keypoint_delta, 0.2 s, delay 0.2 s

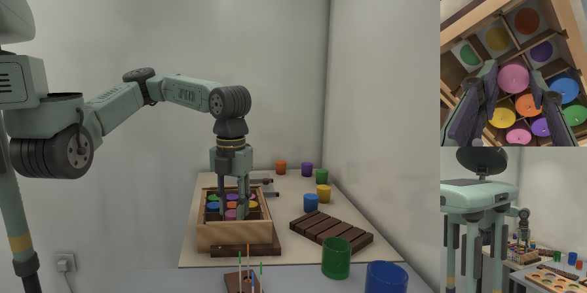R 18 324 640, 0 100 0, -86 0 50, 37. Base. Camera 386, -1 26 97, 100 4 0

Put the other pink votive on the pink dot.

R500500500513500492487500508 B500500500
